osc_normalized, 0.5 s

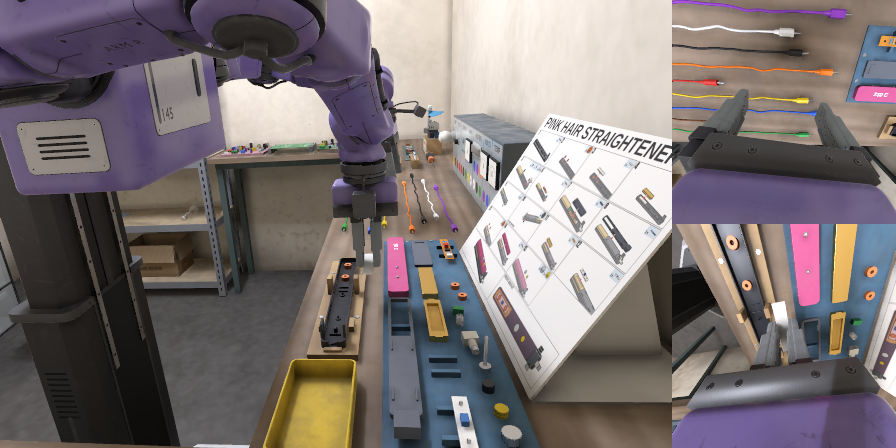R 401 -33 80, 1 -1 -100, 100 -2 1, 15. L 456 386 121, 16 -2 -99, -15 -99 0, 94. Base. Camera 423 -661 348, -10 94 -32, 99 9 -7

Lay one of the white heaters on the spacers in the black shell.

[-0.201, 0.375, -0.195, 0.000, 0.000, 0.000, 1.00, 0.000, 0.000, 0.000, 0.000, 0.000, 0.000, -1.00, 0.000, 0.000, 0.000]
